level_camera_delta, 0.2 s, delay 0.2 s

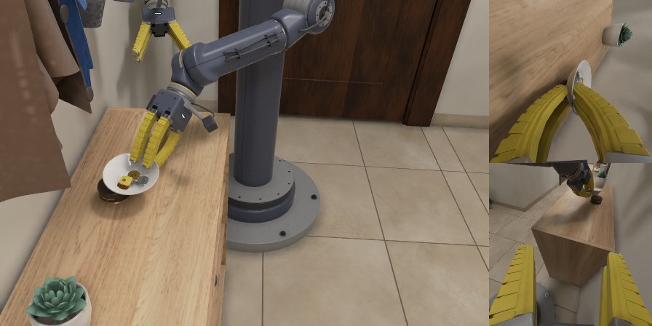R -195 563 1204, 20 46 -87, -98 1 -21, 110. L -180 597 767, -41 60 -69, -18 -80 -58, 3. Camera 653, 3 60 80, 100 -4 0

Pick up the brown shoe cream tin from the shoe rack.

L526478516487516494497
